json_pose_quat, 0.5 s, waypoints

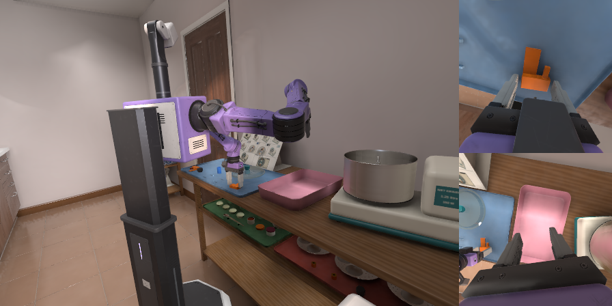R 429 -462 293, 34 0 -94, 1 -100 0, 56. L 356 -128 29, 0 0 -100, -17 -99 0, 70. Base. Camera -638 -767 463, 81 54 -22, 54 -84 -7
{"right": {"position": [0.429, -0.462, 0.293], "rotation": [0.001, -0.985, -0.003, -0.174], "gripper": 0.056}, "left": {"position": [0.356, -0.128, 0.029], "rotation": [0.001, -0.996, 0.086, 0.001], "gripper": 0.070}, "base": [0.000, 0.000, 0.000]}

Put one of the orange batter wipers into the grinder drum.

{"right": {"position": [0.428, -0.462, 0.293]}, "left": {"position": [0.356, -0.129, 0.019], "rotation": [0.000, -0.996, 0.086, -0.001]}}
